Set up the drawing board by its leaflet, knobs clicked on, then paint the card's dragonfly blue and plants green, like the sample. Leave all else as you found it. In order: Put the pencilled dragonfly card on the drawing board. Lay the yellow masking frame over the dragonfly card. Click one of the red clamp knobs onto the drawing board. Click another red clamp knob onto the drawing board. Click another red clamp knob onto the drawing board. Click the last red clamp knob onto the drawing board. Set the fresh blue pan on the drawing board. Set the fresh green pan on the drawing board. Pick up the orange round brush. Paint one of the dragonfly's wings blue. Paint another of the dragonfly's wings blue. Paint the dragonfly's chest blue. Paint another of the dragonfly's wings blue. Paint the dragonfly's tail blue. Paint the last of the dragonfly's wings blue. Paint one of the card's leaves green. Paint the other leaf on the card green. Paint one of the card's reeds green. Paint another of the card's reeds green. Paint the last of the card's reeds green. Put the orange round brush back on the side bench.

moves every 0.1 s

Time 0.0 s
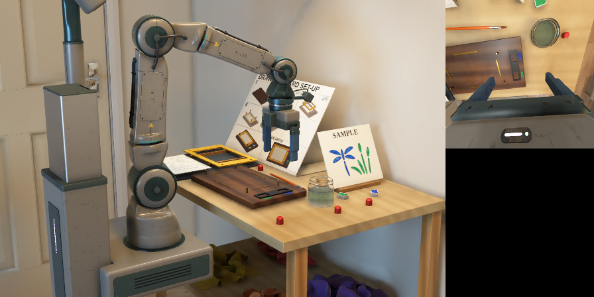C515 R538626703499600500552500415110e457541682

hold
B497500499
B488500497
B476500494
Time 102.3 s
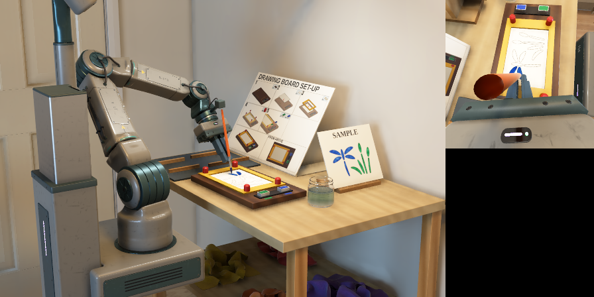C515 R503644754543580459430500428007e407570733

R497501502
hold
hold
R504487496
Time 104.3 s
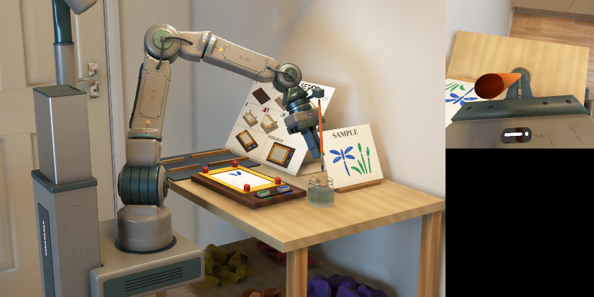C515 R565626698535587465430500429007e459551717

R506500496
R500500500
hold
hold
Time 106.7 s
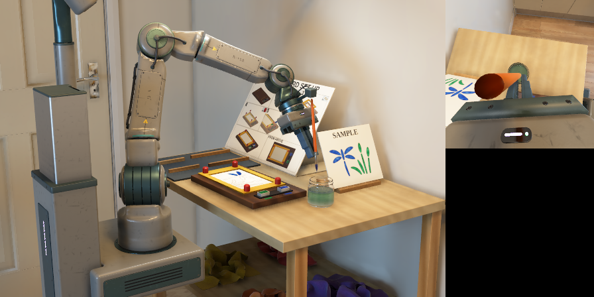C515 R558626702538585464431500428007e454550717

R456515524496501496500
R459522522496501496500
R465525518497500497500
R473525514
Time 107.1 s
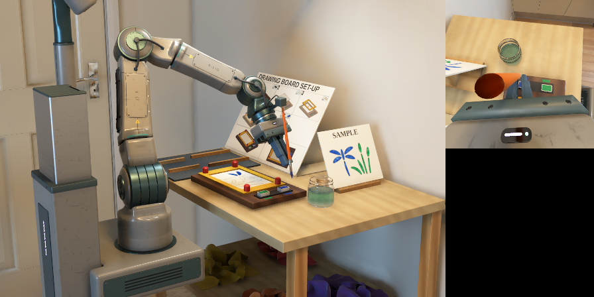C515 R543635710542581459430500428007e438553723

R479523511
R488517507
R496511502
R500505500
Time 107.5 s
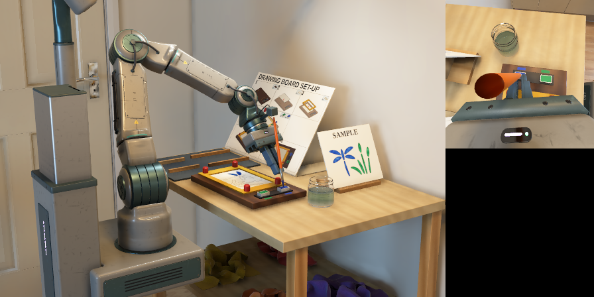C515 R539641713542581459430500428007e435555726

hold
hold
R503501502
R504501504
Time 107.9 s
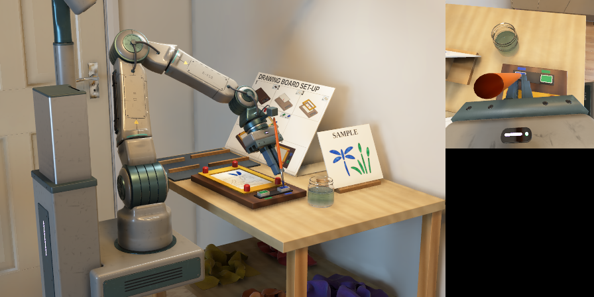C515 R539641713542581459430500428007e435556727

R499501499500500500500
R493501494
R498501498
R506501505
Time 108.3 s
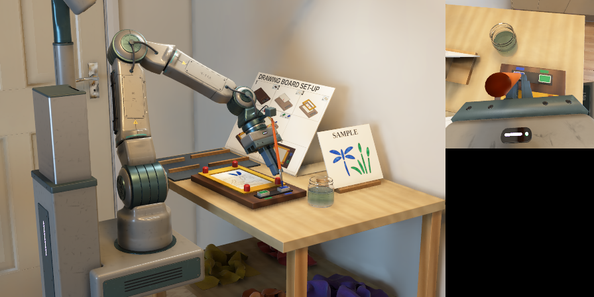C515 R538641712542581459430500428007e434556726

R503501503
R495501495
R497501497
R506501505
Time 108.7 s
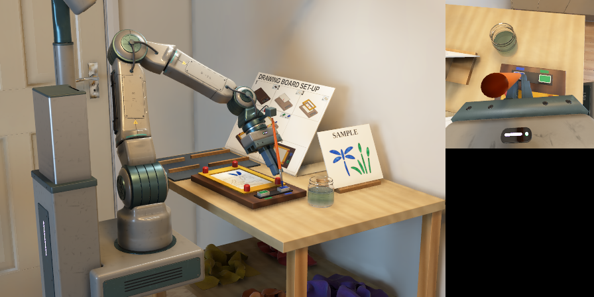C515 R538641712542581459430500428007e434556727

R503501503
R494501494
R496501495
R503500505
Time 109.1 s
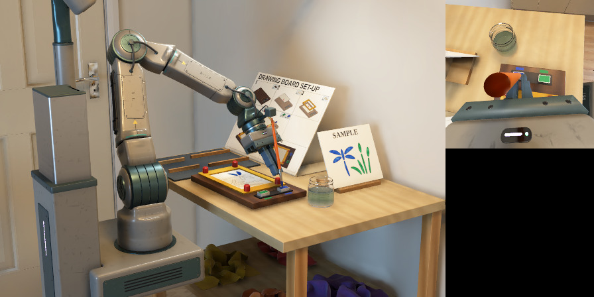C515 R538641712542581459430500428006e434556726

R498495517
R483491524
R469491532
R462496539
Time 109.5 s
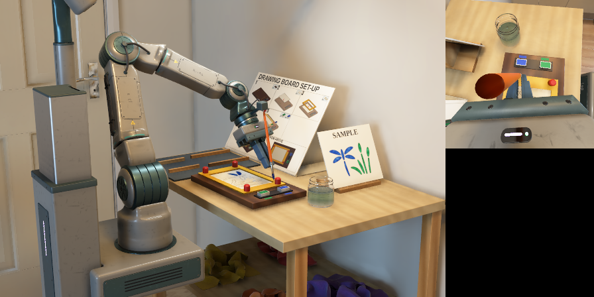C515 R530638723542581459430501428006e428557727

R459500543
R459502542
R462505539
R466507535
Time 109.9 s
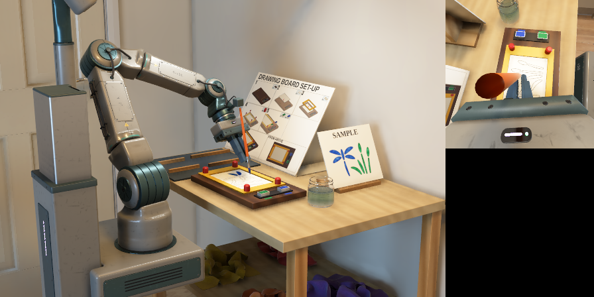C515 R514640740543581459430500428006e415563729

R472508530
R478509523
R487509513
R495508505
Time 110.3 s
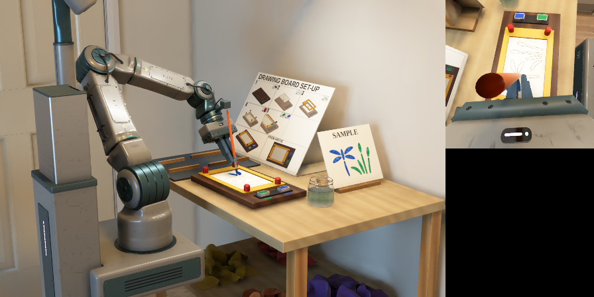C515 R507643748543581459430500428006e409567730

R499505500
hold
hold
R503501503
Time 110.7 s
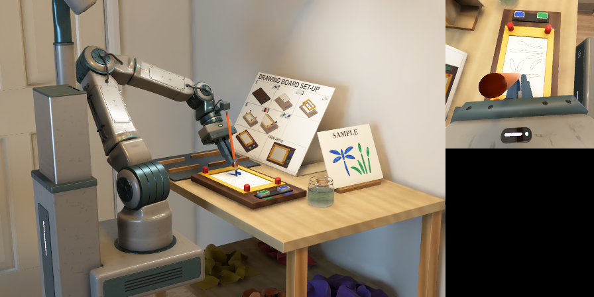C515 R507644748543581459430500428006e409567731

R505501506
R508501507
R509501507
R509501506
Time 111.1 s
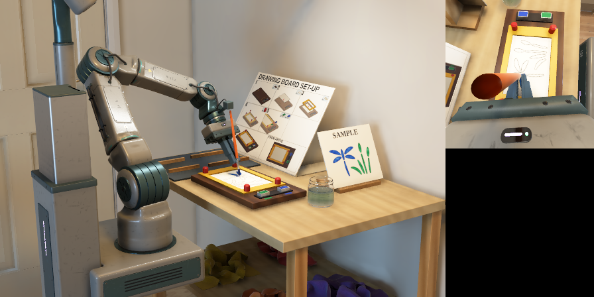C515 R509644750542581458430500429006e411568734

R510501505
R511501504
R511501503
R504501498
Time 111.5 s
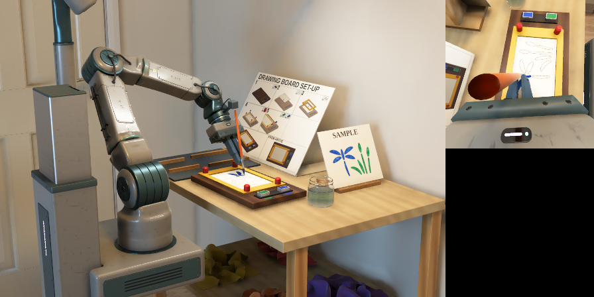C515 R512644752542581459430500429006e414569736

R496501494
R491501491
R490501492
R490501493
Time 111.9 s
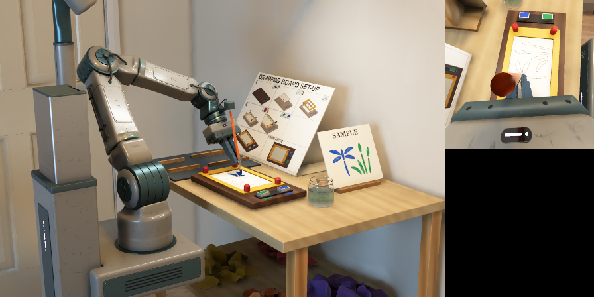C515 R509644749543581459430501428006e411568733

R490501494
Re500496494
hold
hold
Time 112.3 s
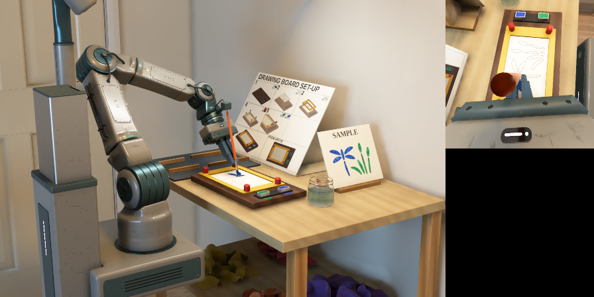C515 R507644748543581459430500428006e410567731

hold
R500498499
R502496498
R511495495
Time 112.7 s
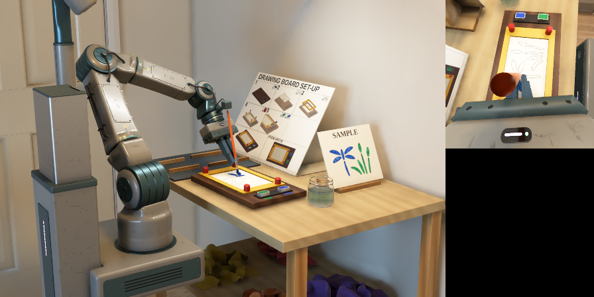C515 R508643748542581459430500428006e410566730

R522496490
R528499488
R527502488
R517504493
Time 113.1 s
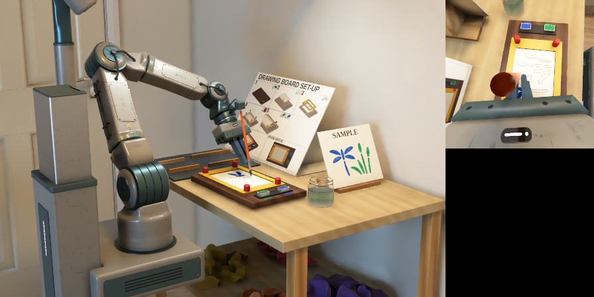C515 R518643743542581459430500429006e417565733

R506505497
R497504501
R493502503
R491501505
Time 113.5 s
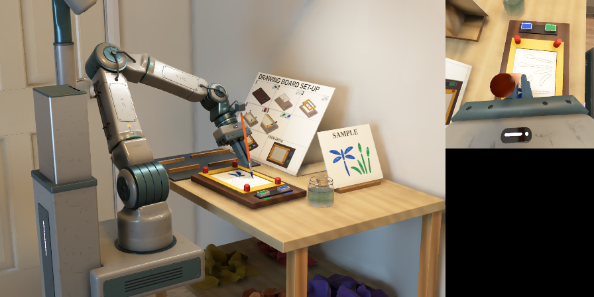C515 R517644744543580459430500428006e417566734

R490501505
R491501506
R490501506
R491501506
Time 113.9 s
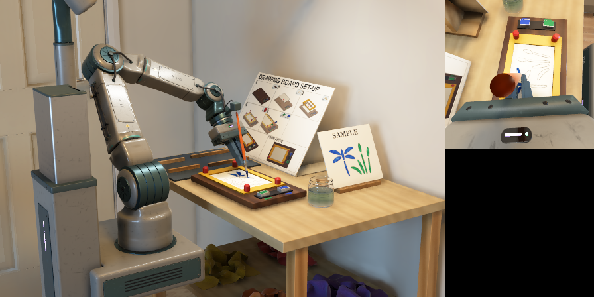C515 R514644746543580459430500428006e415566733

R491501506
R492501507
R492501507
R495498505
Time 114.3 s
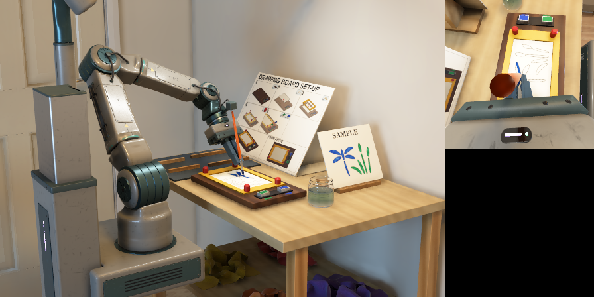C515 R511644748543580459430500428006e413567733

R499496501
R507495495
R515496491
R519499489
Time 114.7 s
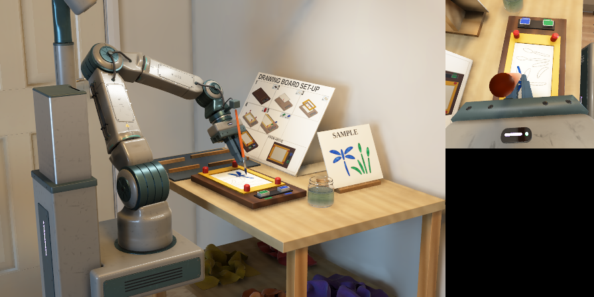C515 R513642747542581459430500428006e415566732

R519502489
R511504493
R504505498
R498504503
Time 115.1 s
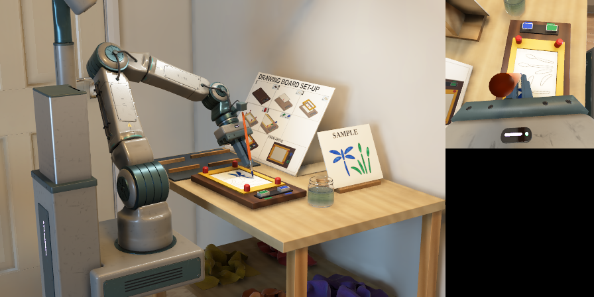C515 R518643744542581459430500428006e418565734

R496502507
R493501509
R491501509
R489501507
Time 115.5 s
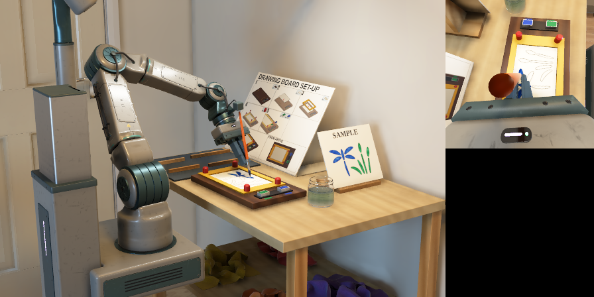C515 R516644747543580459430500428006e416566735

R489501505
R489501503
R489501501
R492498501
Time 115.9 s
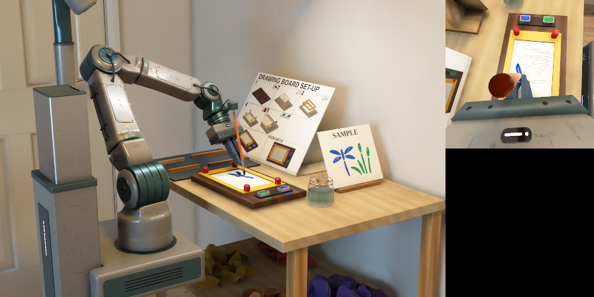C515 R512644748543580459430501428006e414567733

R497496500
R506495497
R511496493
R514499491
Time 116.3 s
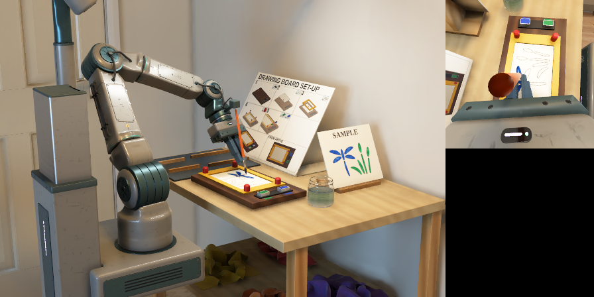C515 R514642746542581459430500428006e415566732

R514502492
R509504495
R503505498
R497504502
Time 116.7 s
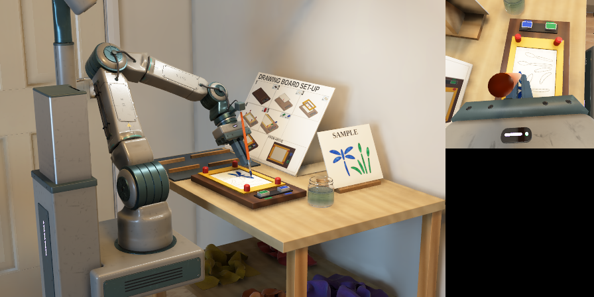C515 R517643745542581459430500428006e417565734

R494502504
R492501506
R492501505
R493501505
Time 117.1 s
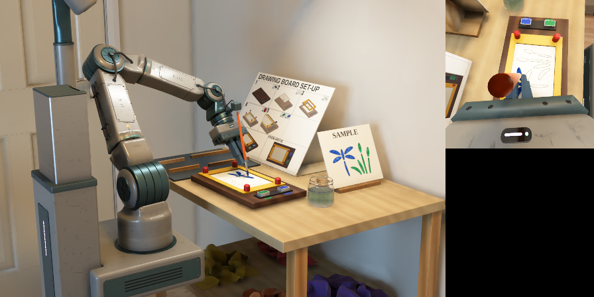C515 R515644746543580459430500428006e415566734

R493501504
hold
hold
hold
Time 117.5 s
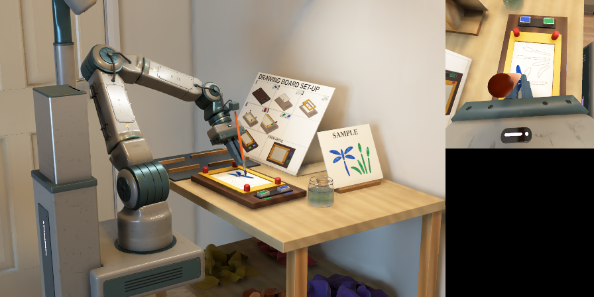C515 R513644747543580459430500428006e414567733

R504487496
R510473491
R521466480501500502500
R532470470501500502500
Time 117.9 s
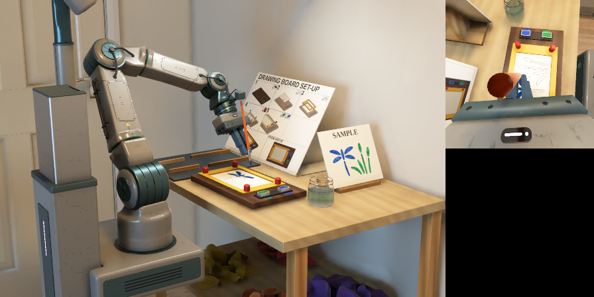C515 R517635744542581460431500428006e417562729

R542478461502501502500
R547486456502500501500
R550491454502500501500
R550493454502500502500
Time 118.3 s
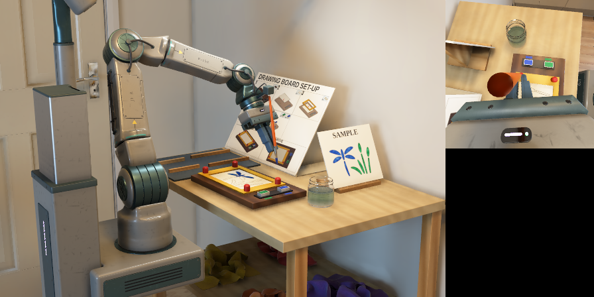C515 R538628724539584462430500429006e431555724

R550493454502500502500
R549493455502500502500
R546494458
R541497462501500501500
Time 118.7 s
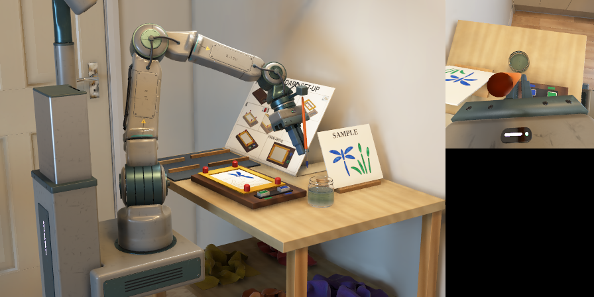C515 R557626706536586464430500429006e450551719

R533500469
R526501476501499500500
R515501487
hold
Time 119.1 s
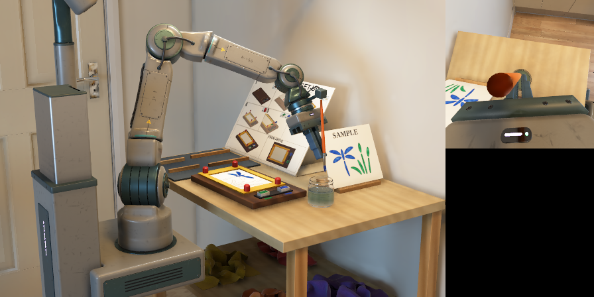C515 R566626698536587465430500428006e460551717

hold
hold
R501509499
R501518499
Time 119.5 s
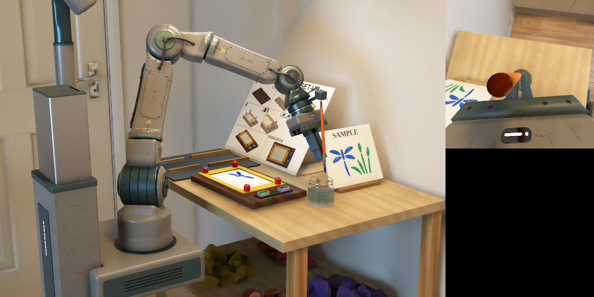C515 R566628698536587465430500428006e460551717

R502526498
R502529499
R501530498
R501528499
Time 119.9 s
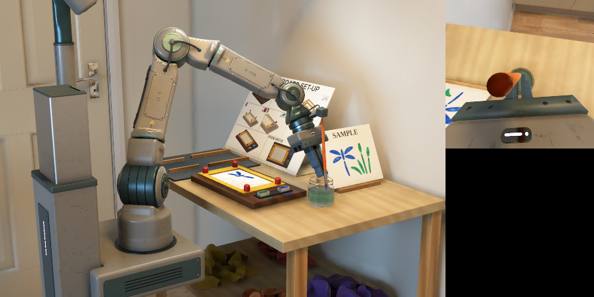C515 R567640697536587465430500428006e464554721

R500521500
R500513500
hold
R500499500
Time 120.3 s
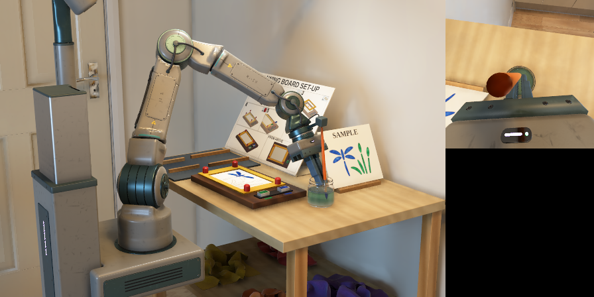C515 R567645697536587465430500428006e466555723

R500489500
R500478500
R499470501
R498468502
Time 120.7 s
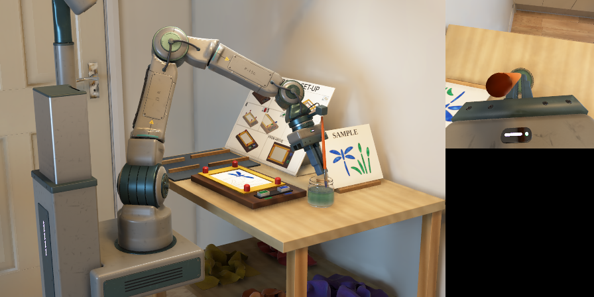C515 R566635697536587466430500428006e464553721

R498468502
R496471502
R485482508499501499500
R472494515497500498500
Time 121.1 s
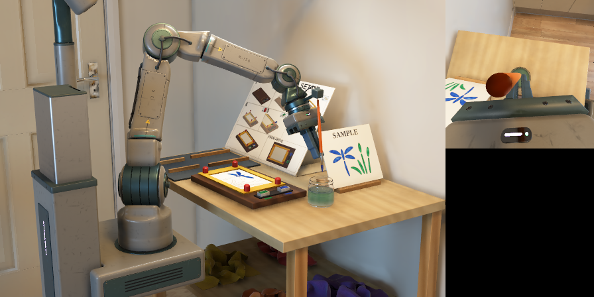C515 R562626700537586465430500429006e458550717

R460507522496500496500
R455516523495500496500
R458522522496500496500
R465525518497500498500
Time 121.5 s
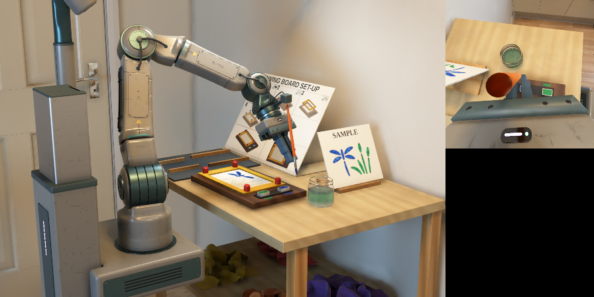C515 R547631708541582460431500428006e441552721

R474525514499501499500
R480523511
R488517507500500500500
R495511502
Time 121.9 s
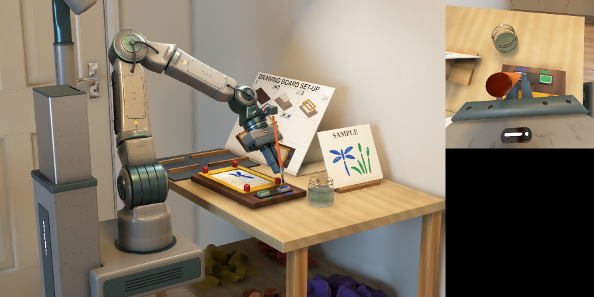C515 R539640712542581459430500429006e434556726

hold
hold
hold
R500501500
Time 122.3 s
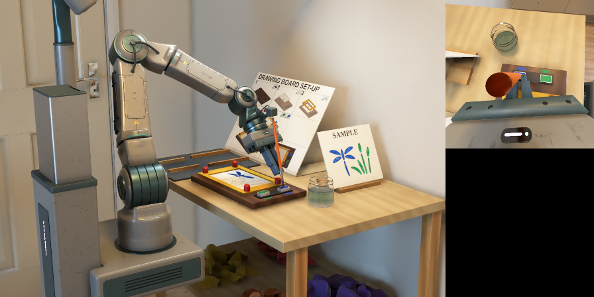C515 R538641712542581459430500428006e434556727

hold
hold
R500502500
hold
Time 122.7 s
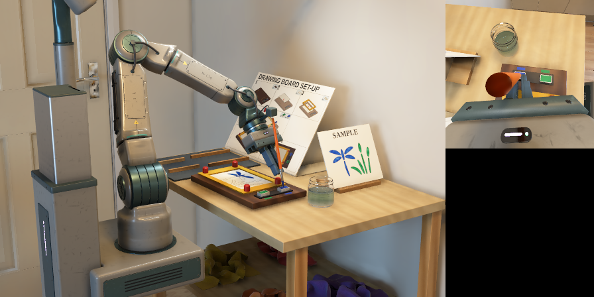C515 R538641713542581459430500428006e434556727

hold
R503501502
R504501503
R499501499
